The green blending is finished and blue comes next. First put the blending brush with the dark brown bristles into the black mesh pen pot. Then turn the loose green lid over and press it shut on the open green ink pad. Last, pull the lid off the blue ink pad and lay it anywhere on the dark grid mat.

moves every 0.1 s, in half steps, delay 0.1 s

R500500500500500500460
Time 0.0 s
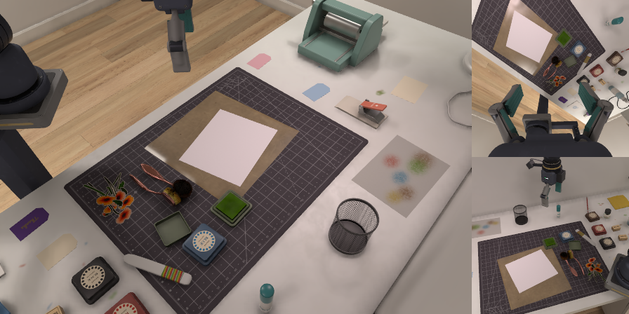C552 R476586374500600500504500400096e405510388

R491528500500508500460
R476570499501518503460
R467596499501524503500
R464602500501526503460
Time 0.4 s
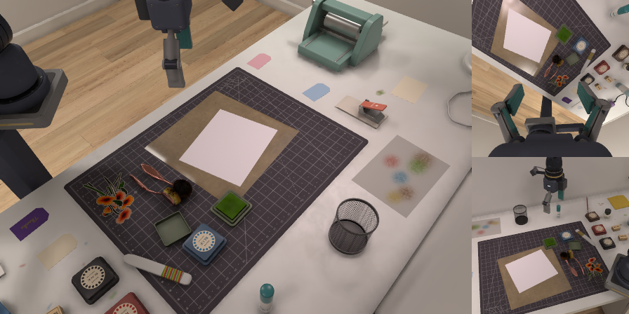C552 R473596374499600500495500400089e405511388

R467602499501526503460
R467602499501526503460
R469604500501524503460
R470604498501522503460
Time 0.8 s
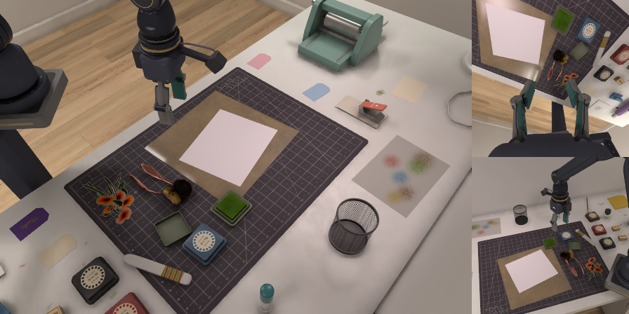C552 R465619374497600502475501403054e411513387

R471602499499522502466
R471602499499522502500
R473604500501522503500
R474604498501520503500
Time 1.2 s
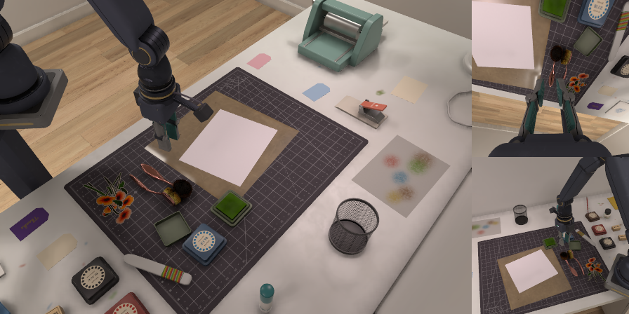C552 R459642374495600502459500409018e424520384

R473600500502518501500
R475594501500518500500
R482568500500514500500
R491536500500508500500
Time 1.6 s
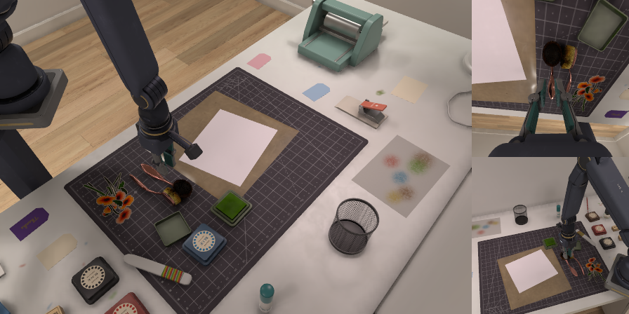C552 R453665374494600504446500416016e441536377

R498512499
R500502500
hold
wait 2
R500532500
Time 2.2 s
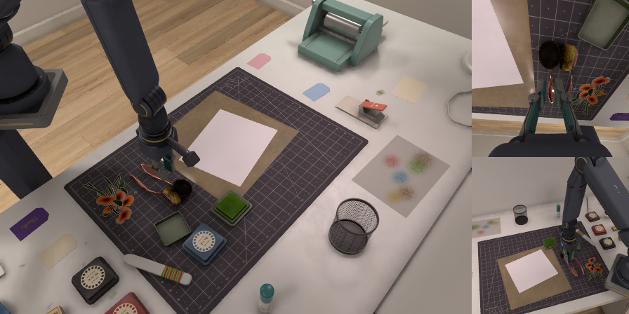C552 R453667374494600504445500417016e441537376

R501560498
R501554498
R500532500
R500516500
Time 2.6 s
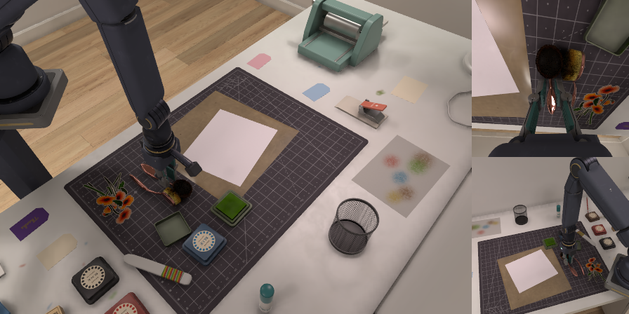C552 R453677374494600504445500417016e448546374

R500506500
R500502500
R500504500500500500492
R500504500500500500492
R500504500500500500492
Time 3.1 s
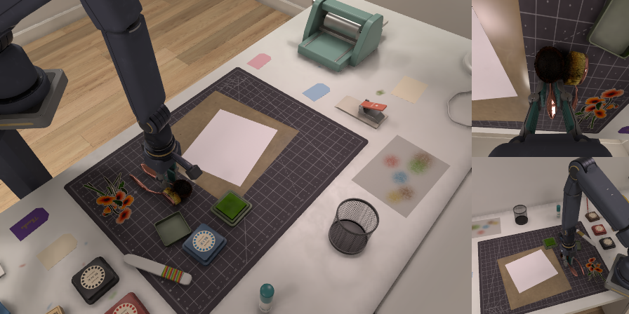C552 R453678374494600504445500417016e448547373

hold
R500502500502500501488
hold
hold
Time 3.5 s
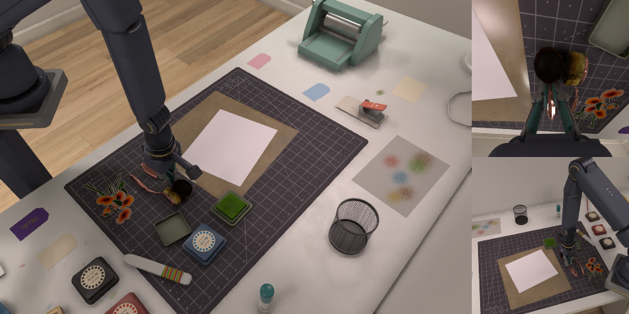C552 R453678373494600504445500417007e448547373

hold
hold
hold
hold
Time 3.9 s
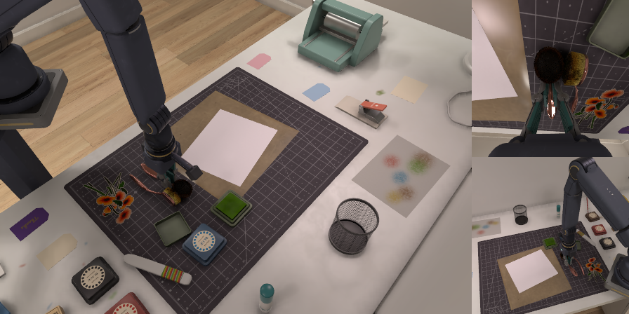C552 R453678373494600504445500417007e448547373

hold
R500484500
R500448500
R513424495497498496500
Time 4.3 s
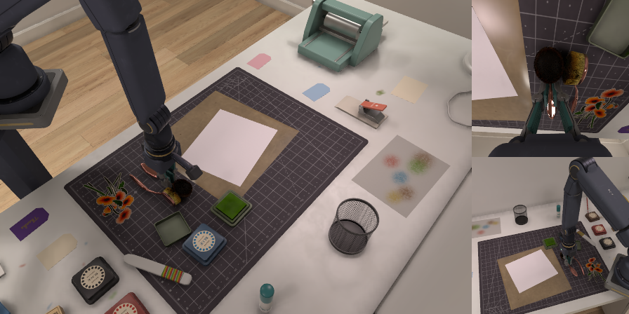C552 R453675373494600504445500417007e445542374

R534420490494496490500
R556430481491496482500
R578446474487494476500
R591456469486494471500
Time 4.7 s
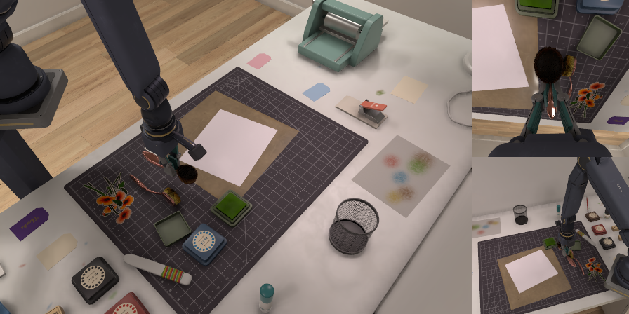C552 R462659370504600499447502415007e437531380

R593458470486494469500
R591460469486492469500
R590460471485492468500
R588460470485494468500
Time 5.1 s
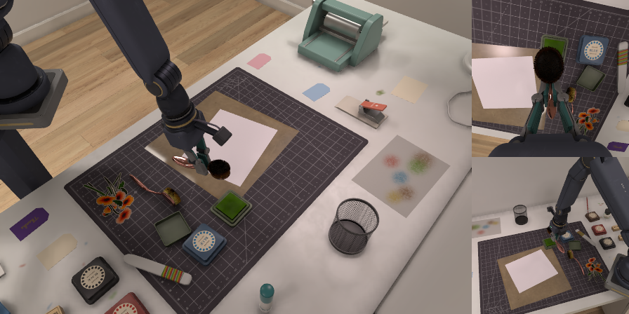C552 R480651365524597491452504412007e435529381

R588462472485494468500
R585464473486492469500
R582464474486492471500
R581464476485494468500
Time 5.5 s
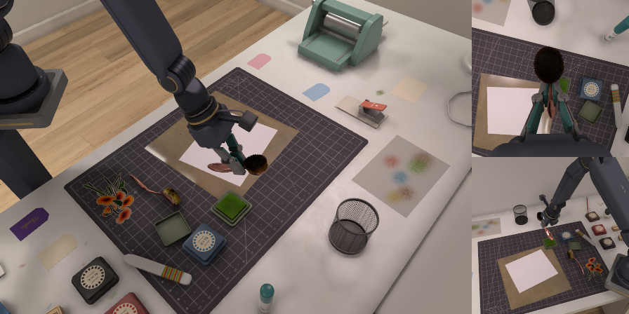C552 R499643358546587483458504410007e436529381

R580466475485494468500
R578468474486492469500
R578468474486492469500
R575470475486494469500
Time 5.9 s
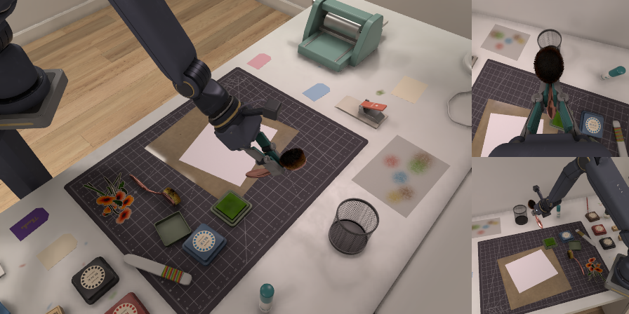C552 R517635353566571477464503407007e439533379

R575472475486494471500
R573478474486494473500
R571486475490494479500
R565494476494496486500
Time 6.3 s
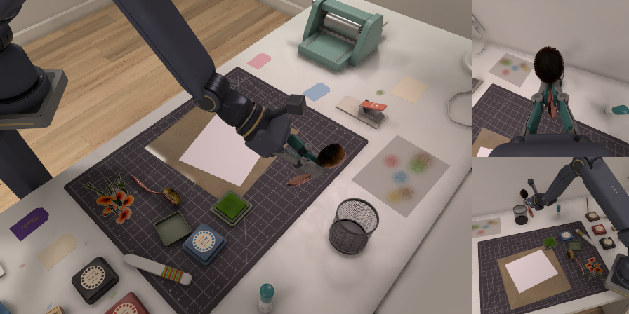C552 R533629347581553474469501405007e444540376

R561500477495498491500
R556504477498500495500
R554508476
R554510477
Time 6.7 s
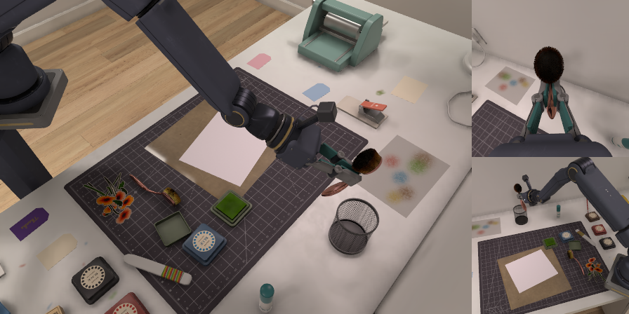C552 R547628342585546474470500404007e449549373

R553508479
R541506485
R522506491
hold
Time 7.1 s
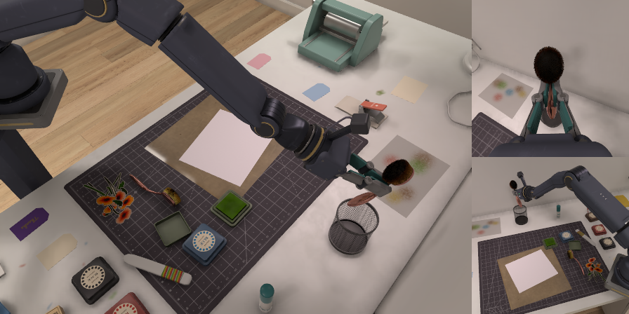C552 R558630337585545474470500404007e453559371

hold
R500500500
hold
hold
hold
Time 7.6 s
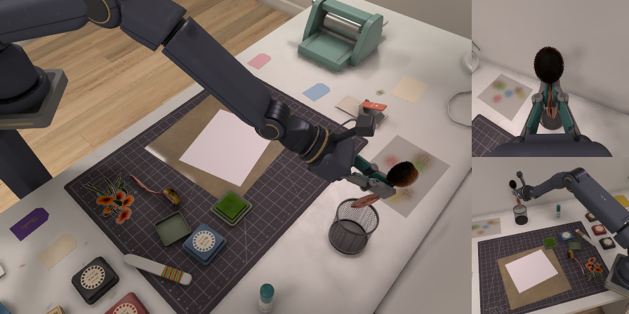C552 R559630337585546474470500405007e453560370

R498538499
R497574501
R495588502
R495582502
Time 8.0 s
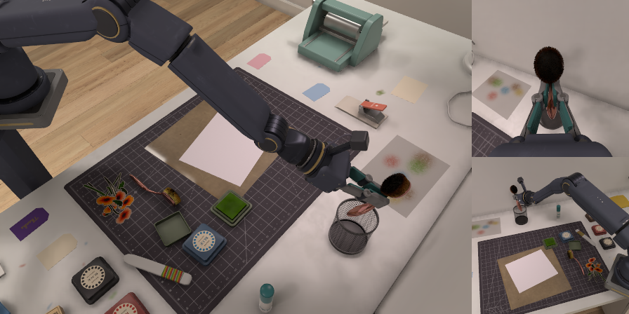C552 R559640337585546474470500405007e455566370

R497570501
R497556501
R497542501
R500532500500500500510
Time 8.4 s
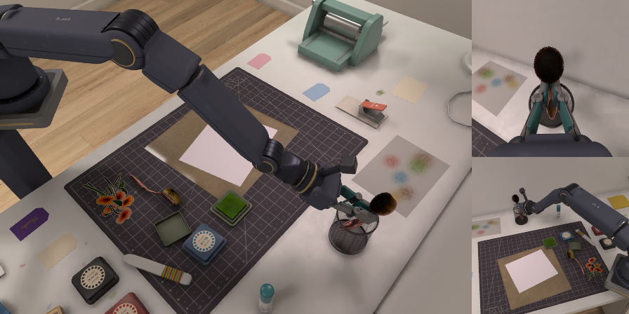C552 R558655337585546474470500405007e457578369

R500516500
hold
hold
R500500500
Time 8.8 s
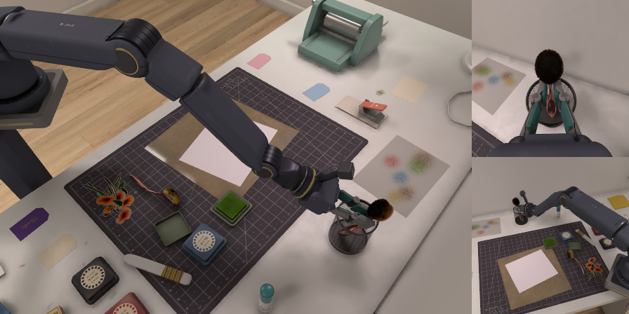C552 R558658337585545474470500405014e458581369

hold
hold
hold
R497504501504500515500
R489504504508500529500
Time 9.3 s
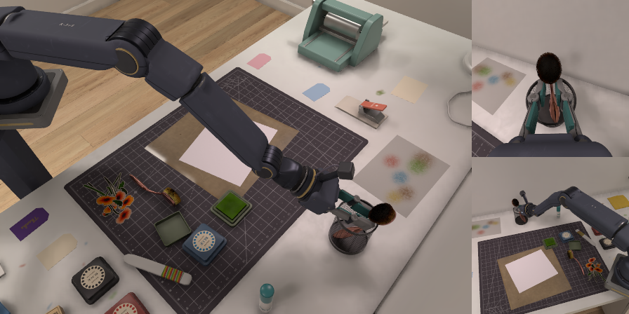C552 R558658337585545474470500405017e458581369

R476492508507500521500
R458480513
R442468518502500505500
R430460519504502511540
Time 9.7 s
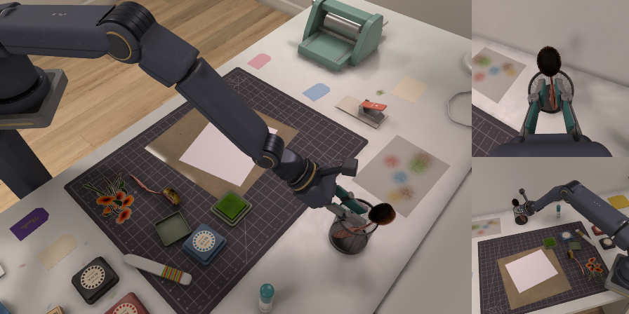C552 R553656339578558476470500405017e457572369

R416474512505510509540
R406492505505518507540
R402502500504522506540
R401504498504524506540
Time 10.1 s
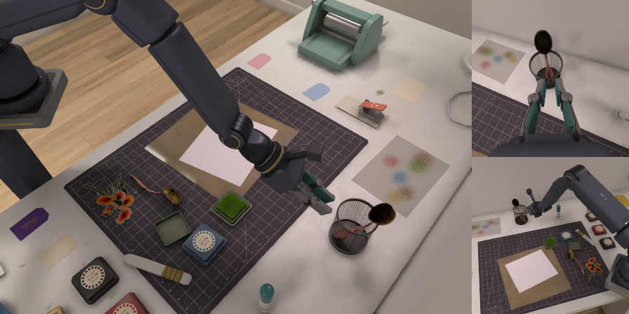C552 R535651342573563473464501407017e452555374

R400506499504526506540
R400506499504526506540
R400510499505524507540
R401516498504524506537
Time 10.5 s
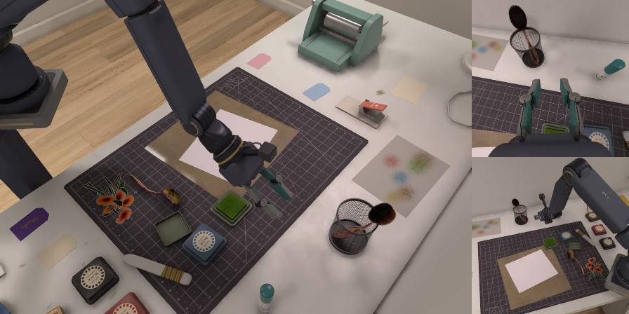C552 R513652342564567462448502415041e449546380

R403520499504524506500
R403524499504524506500
R404526499504524506500
R404530499504524506500
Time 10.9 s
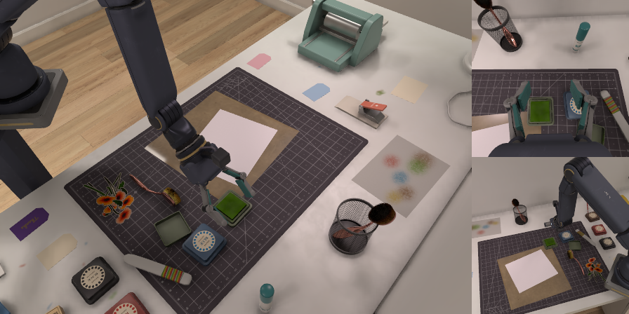C552 R492656342554571455434502425076e447543383

R404534499504524506500
R407534499504522506500
R411534500504520506500
R421530501504520506500
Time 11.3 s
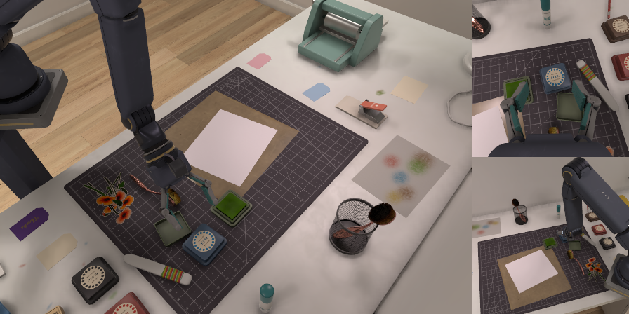C552 R471663342542575448422501438078e449546382

R448520501503514504500
R476508499
hold
R498500499
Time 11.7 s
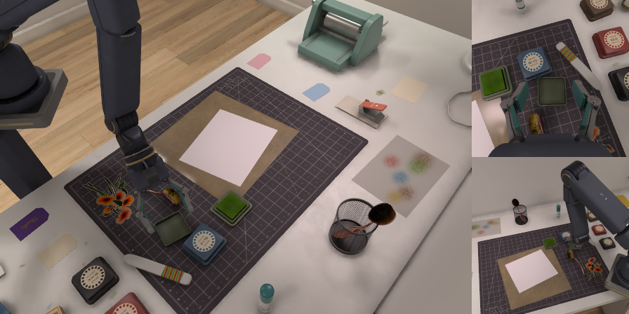C552 R459667342535577446416500446078e451550380

R500500500
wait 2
R501534498
R501564498
R500554500
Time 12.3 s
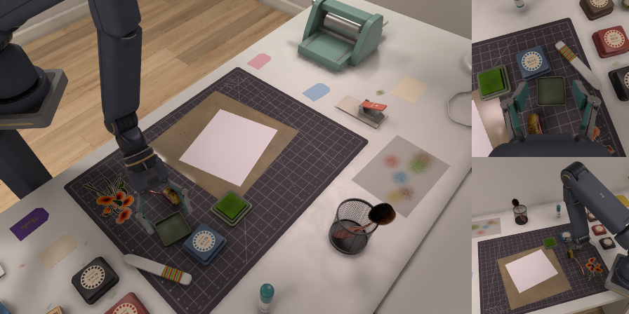C552 R459670342535577446416500446078e452553379

R501526503
R499510502
hold
hold
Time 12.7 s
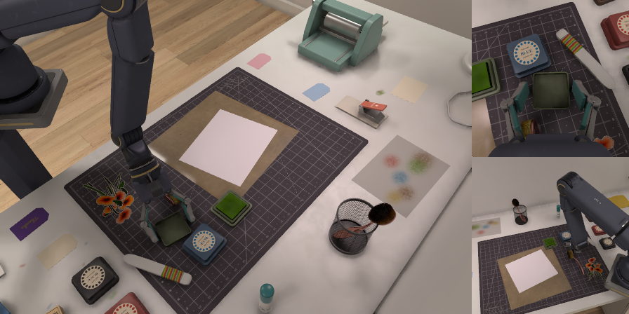C552 R459678342535577446416500446078e456561378

R500498500500500500476
hold
hold
hold
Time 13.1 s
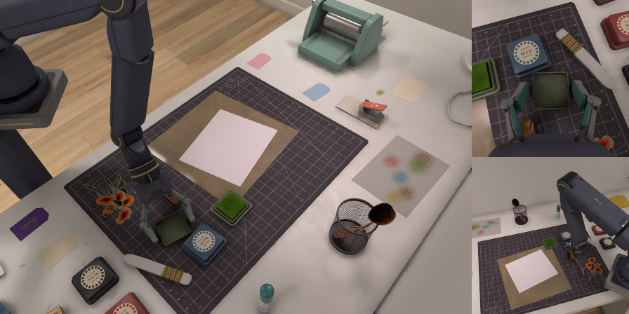C552 R459678342535577446416500446077e456561378

hold
hold
hold
hold
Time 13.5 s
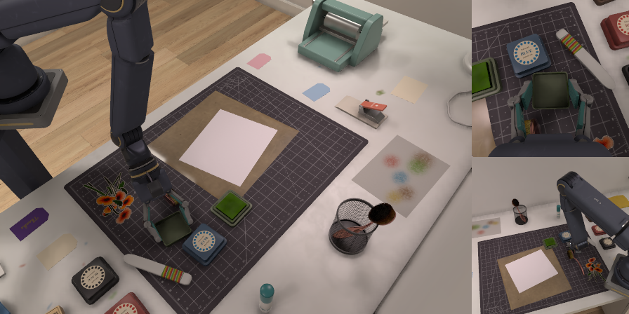C552 R459678342535577446416500446064e456561378

hold
hold
R501496498
R503466499503502499500
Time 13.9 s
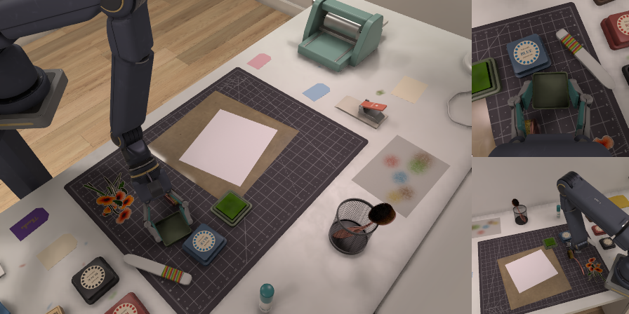C552 R459677342535577446416500446063e456561378

R504438500509506500500
R509448500518512500500
R515472501527516500500
R518486500530518497500
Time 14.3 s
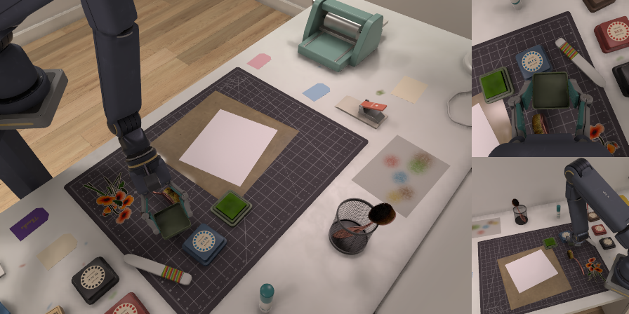C552 R461667342531583454412507453063e448546375

R516492499532518498500
R515496501532518498500
R515496501532518498500
R515496501530518497500
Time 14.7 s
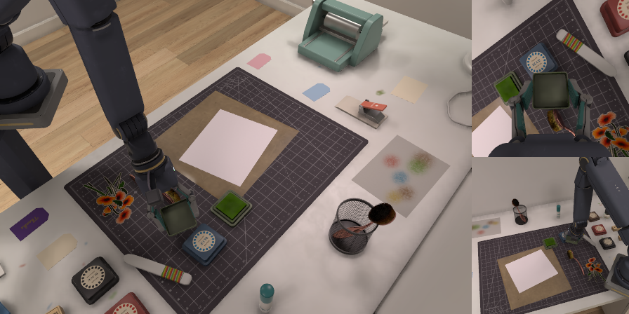C552 R465666342527592471406518469063e440540365

R515496501530520497500
R516496499532520498500
R516496499532518498500
R513498500533518496500
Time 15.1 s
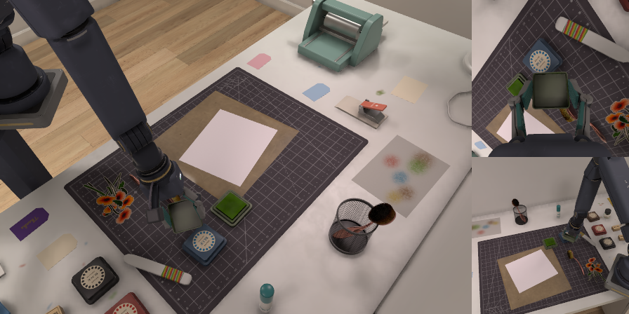C552 R468665342525596487404523486063e435539358

R513500500531518495500
R515498501530518497500
R515498501532518498500
R513500500532520498500
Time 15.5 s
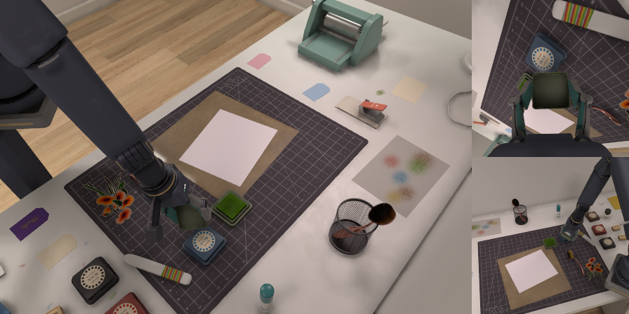C552 R471665342527596506404526506063e428541346

R513500500530520497500
R513502502530518497500
R514502503532518498500e488526470
R515502501532518498500e496526480
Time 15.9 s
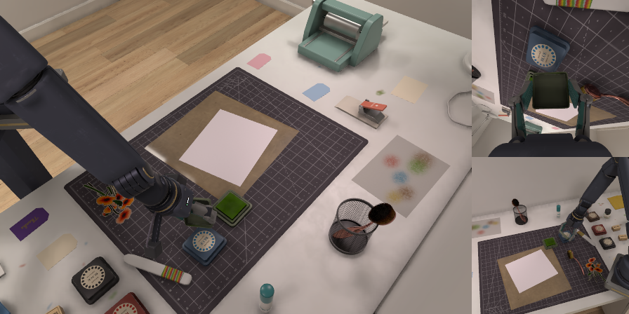C552 R474665342530592525406524526063e422546337

R513502500530520497500e503524486
R513502502530520497500e506524487
R514502503530518497500e509526491
R513502502530518497500e512528493
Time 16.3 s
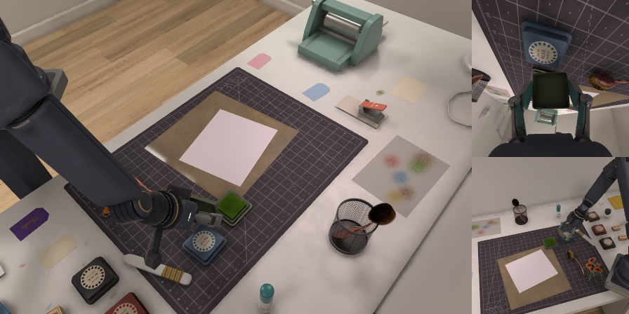C552 R477665343537582543413515546063e424553333

R513502502532520498500e514530494
R514504503532520498500e518534495
R513510504530518497500e521538497
R514530507521514497500e527548500
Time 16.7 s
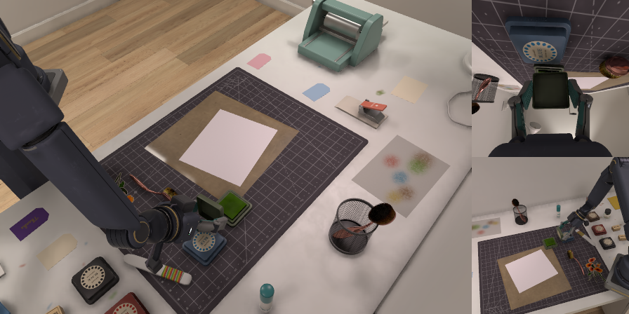C552 R480666343545571554420505559063e426558333

R515546510514510498500e525554499
R513536511
R509518509
R505506507
